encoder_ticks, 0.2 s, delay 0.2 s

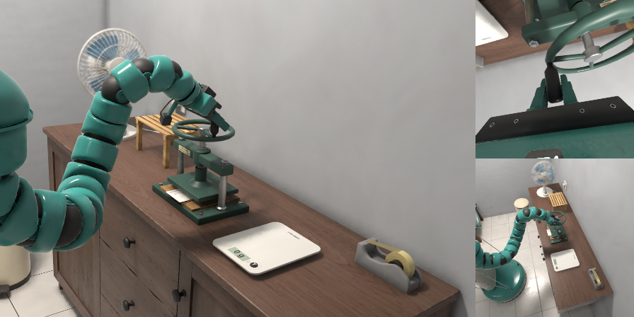R joints -8 23 -28 26 -67 -38 -9, 728 12 994, 76 1 -65, 0 100 0, 24. Torso joints 437. Camera -42 -1013 1375, 59 73 -35, 79 -61 8
1960,2304,1724,2341,1283,1617,1940,24,437

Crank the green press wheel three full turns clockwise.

1805,2303,1725,2352,1134,1618,1944,21,437
